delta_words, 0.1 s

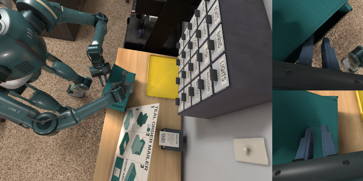R 13 789 344, 15 76 63, 99 -13 -7, 15. L -105 805 338, 18 85 -50, -94 1 -33, 16. Base. Camera 917, 10 93 35, 99 -10 0

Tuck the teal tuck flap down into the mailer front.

R left 7 down 4 away 4 tipleft 1 open 1 L left 1 down 5 away 1 tipaway 0 open 1 B500500500
